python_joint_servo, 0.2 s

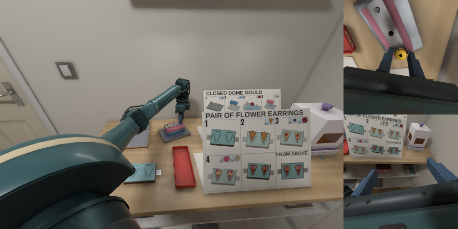R joints -18 50 76 138 -67 82 -32, 299 -342 1127, 77 54 -34, 63 -67 38, 110. L joints 66 42 -39 56 -125 106 120, 566 442 887, 0 -1 -100, 87 49 0, 33. Torso joints 334. Base. Head 44 31. Camera 94 63 1285, 62 60 -51, 70 -72 0
right.servo_j([-0.313, 0.877, 1.329, 2.404, -1.170, 1.436, -0.553])
right.gripper.move(0.110)
left.servo_j([1.149, 0.737, -0.682, 0.969, -2.176, 1.843, 2.094])
left.gripper.move(0.033)
torso.move(0.334)
base.move(0.000, 0.000, 0.000)
head.move(0.769, 0.540)

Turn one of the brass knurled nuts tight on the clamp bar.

left.servo_j([1.135, 0.717, -0.634, 0.964, -2.226, 1.863, 2.586])
head.move(0.766, 0.540)
